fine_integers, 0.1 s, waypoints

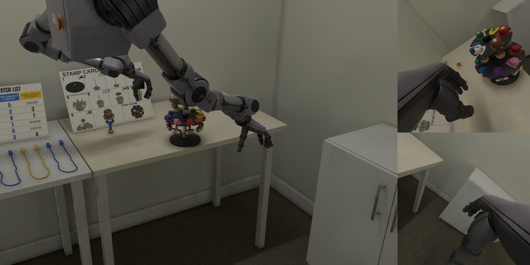R 604 16 890, 0 0 -100, 100 0 0, 96, tips 15 -12 123, 26 105 124, 5 106 125, -16 106 122, -40 102 103. L 324 462 1006, 0 2 -100, -96 -27 0, 34, tips 15 -22 125, 23 -72 126, 5 -72 125, -11 -40 66, -27 -38 59. Base. Camera -311 -1171 1608, 45 80 -41, 87 -49 1
60368,1633,89031,-22207,-22210,4,9600,1502,-1205,12306,2592,10543,12443,500,10634,12532,-1610,10620,12174,-3972,10203,10318,32367,46204,100624,-24921,18868,208,3427,1484,-2248,12479,2271,-7190,12576,500,-7159,12550,-1132,-4027,6623,-2706,-3769,5948,0,0,0

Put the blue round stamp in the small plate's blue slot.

60429,1651,89075,-22212,-22215,2,9600,1499,-1201,12307,2592,10539,12445,500,10631,12533,-1610,10615,12175,-3972,10200,10320,23911,56360,94484,-28405,13276,42,3421,1476,-2257,12479,2286,-7192,12575,500,-7163,12546,-1137,-4025,6560,-2735,-3761,5865,17,1,0
